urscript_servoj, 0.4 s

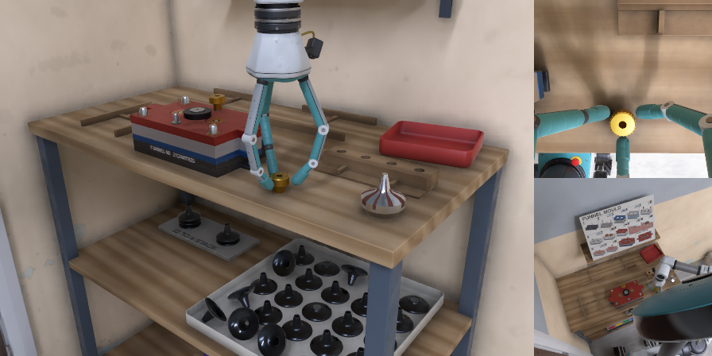R joints 105 57 -102 111 -89 83 -13, 478 -203 23, 0 0 -100, -38 -92 0, 33, tips 0 -23 199, 20 11 200, -20 11 200. Torso joints 250. Base. Camera 12 -693 311, 62 68 -39, 74 -68 -2
servoj([1.8274, 0.9862, -1.7820, 1.9426, -1.5468, 1.4470, -0.2309])
rq_move(206)
set_thumb([0.000, -0.023, 0.199])
set_index([0.020, 0.011, 0.200])
set_middle([-0.020, 0.011, 0.200])
set_torso([0.250])
set_base([0.000, 0.000, 0.0000])

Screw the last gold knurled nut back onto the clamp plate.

rq_move(243)
set_thumb([0.000, -0.006, 0.194])
set_index([-0.002, -0.001, 0.192])
set_middle([0.002, -0.001, 0.192])
